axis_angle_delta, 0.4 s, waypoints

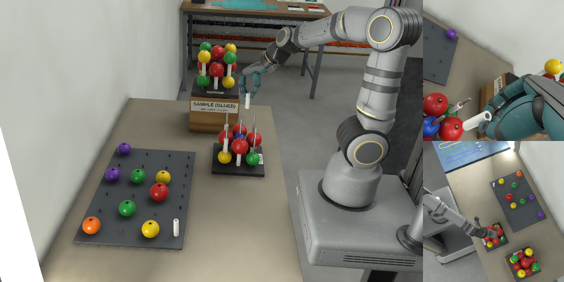R 320 -305 237, -1 1 -100, 87 -50 -2, 3, tips 12 30 104, 18 50 105, 4 41 104. Base. Camera 396 811 747, 3 -85 -53, -100 -6 4

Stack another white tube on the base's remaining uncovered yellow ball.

position: -3.0 -1.9 -1.8; rotation: -0.55 -0.70 0.45 0.9; gripper: 0.0; thumb: 0.1 0.5 -0.2; index: -0.1 -0.6 -0.2; middle: 0.0 0.0 0.0
base: 0.0 0.0 0.0
